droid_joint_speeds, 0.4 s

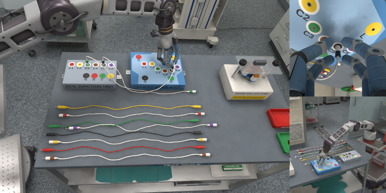R joints -4 66 39 -20 69 -16, 1091 -25 77, 14 -32 -94, 89 45 -1, 13, tips 18 -14 147, 18 14 147, -18 15 147, -18 -15 146. Torso joints 417. Base. Camera 705 -570 767, 25 49 -84, 93 -35 8

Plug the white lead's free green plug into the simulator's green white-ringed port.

[-0.03, -0.22, 0.20, 0.01, -0.09, 0.45, 0.90, 0.000, 0.000, 0.000, 0.000, 0.000, 0.000, 0.000, 0.000, 0.000, 0.000, 0.000, 0.000, 0.000, 0.000, 0.000, 0.000]
